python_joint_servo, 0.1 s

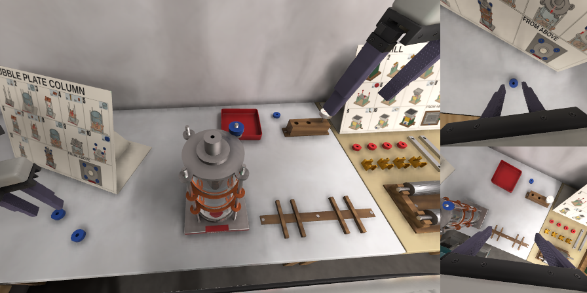R joints 123 62 -93 112 110 -102 37, 403 -279 318, 13 4 -99, 26 -96 0, 120. L joints 109 87 -122 115 85 -78 43, 353 426 60, 0 0 -100, 24 -97 0, 46. Torso joints 379. Base. Head -4 51. Camera 146 -5 522, 63 -4 -78, -7 -100 0
right.servo_j([2.155, 1.083, -1.627, 1.953, 1.925, -1.776, 0.643])
right.gripper.move(0.120)
left.servo_j([1.905, 1.510, -2.136, 2.011, 1.491, -1.354, 0.751])
left.gripper.move(0.046)
torso.move(0.379)
base.move(0.000, 0.000, 0.000)
head.move(-0.071, 0.890)

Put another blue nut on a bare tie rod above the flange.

left.servo_j([1.874, 1.503, -2.149, 2.002, 1.470, -1.310, 0.762])
